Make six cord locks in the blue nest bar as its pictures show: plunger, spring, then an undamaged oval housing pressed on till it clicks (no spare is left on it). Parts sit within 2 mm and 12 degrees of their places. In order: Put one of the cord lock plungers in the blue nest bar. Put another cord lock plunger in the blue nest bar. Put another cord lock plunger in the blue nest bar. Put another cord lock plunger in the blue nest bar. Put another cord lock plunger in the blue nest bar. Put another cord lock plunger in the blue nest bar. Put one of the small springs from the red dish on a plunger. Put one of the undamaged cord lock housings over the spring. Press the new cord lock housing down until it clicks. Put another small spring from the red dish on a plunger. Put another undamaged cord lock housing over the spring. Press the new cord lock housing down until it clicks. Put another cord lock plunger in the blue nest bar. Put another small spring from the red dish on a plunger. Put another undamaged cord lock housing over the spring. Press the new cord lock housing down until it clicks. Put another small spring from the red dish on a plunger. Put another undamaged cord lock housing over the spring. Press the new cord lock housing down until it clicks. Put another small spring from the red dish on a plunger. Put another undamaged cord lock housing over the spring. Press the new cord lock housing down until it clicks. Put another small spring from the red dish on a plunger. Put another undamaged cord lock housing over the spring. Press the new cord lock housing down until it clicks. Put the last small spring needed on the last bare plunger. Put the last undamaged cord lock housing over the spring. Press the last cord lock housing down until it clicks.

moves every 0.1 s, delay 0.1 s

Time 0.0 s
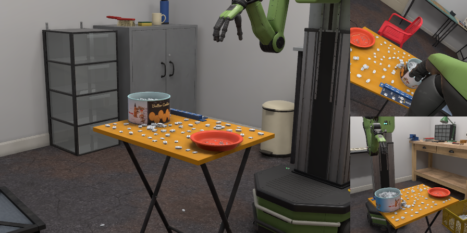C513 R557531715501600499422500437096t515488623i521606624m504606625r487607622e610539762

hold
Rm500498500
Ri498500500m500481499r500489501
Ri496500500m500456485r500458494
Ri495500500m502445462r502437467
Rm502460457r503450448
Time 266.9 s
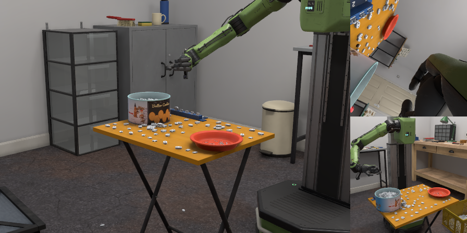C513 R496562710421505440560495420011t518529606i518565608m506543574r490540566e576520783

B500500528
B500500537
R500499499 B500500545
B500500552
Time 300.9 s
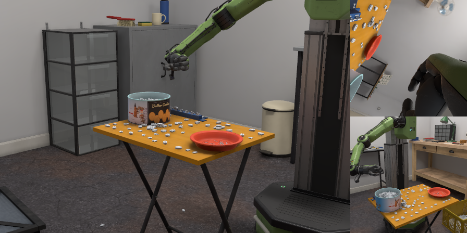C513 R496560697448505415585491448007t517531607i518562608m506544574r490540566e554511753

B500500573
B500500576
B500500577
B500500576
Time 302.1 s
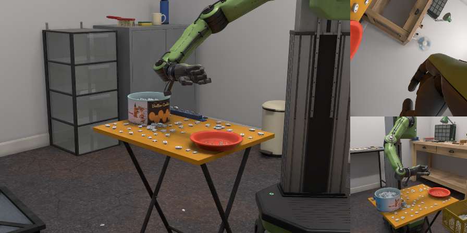C513 R518560615499505400600491499007t517531607i518562608m506544574r490540566e538511694

hold
hold
hold
hold
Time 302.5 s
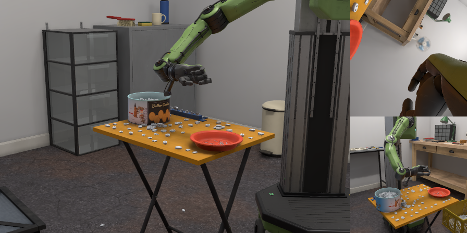C513 R517561616500505400600491499007t517531607i518562608m506544574r490540566e538511694

R501500496507499498500t501502499i500498499
R501500492514499497500t501505498i500495498m500500498r500500499
R502498488521498495500t501502499i500498499m501500500r500501500
R504497486526498494500t500504498i500496498m500500498r500500498
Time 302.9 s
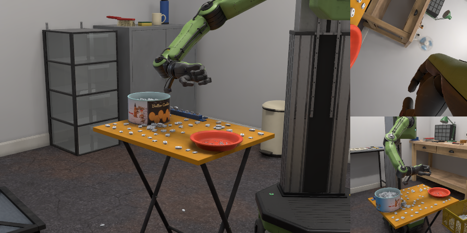C513 R518561614501518402599488499003t518534605i518560607m506544573r490540565e536508694

R505497485529499494500t500499501i500501501m500500501r500500501
R507496485530500495500
R510495485530501495500
R512495485530502495500
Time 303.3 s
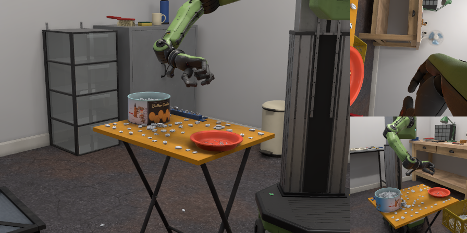C513 R520561608505557418598480493003t518534606i518560608m506543574r490540566e529493690

R513494486529503496500
R515493487529503497500
R518493487530504498500
R520493487530504499500
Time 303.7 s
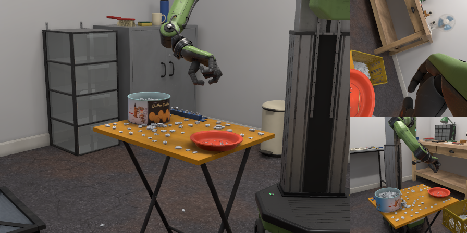C513 R526560603506586449596481479004t518533606i518560608m506543574r490540566e526476677

R521493488529505500500
R522494490528506500500
R518495492523505501500
R514496494516504501500
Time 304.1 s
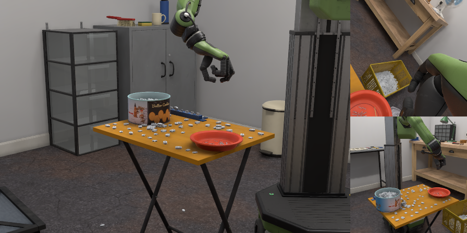C513 R535558600504599488594492466004t518533606i518560608m506543574r490540566e528461657

R507497497508502500500
R503499500503501500500
hold
hold
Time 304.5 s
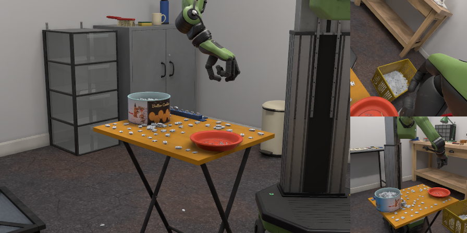C513 R538557599504600499593496463004t518533606i518560608m506543574r490540566e531458650

hold
R500499500
R500501500
R500505500e500506500
R500512500e500513500
R500518500e500519500
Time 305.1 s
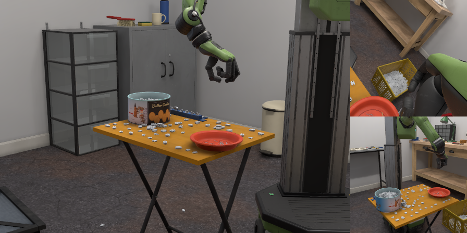C513 R538559599504600499593496463004t518533606i518560608m506543574r490540566e531458650

R500523499e500521500
R500527499e500523500
R500527499e500523500
R500526499e500523500
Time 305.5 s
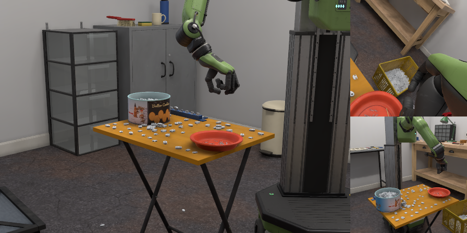C513 R538569599503600498593497463004t518533606i518560608m506543574r490540566e531467650

R500524499e500523500
R500524499e500523500
R500523499e500522500
R500524499e500523500
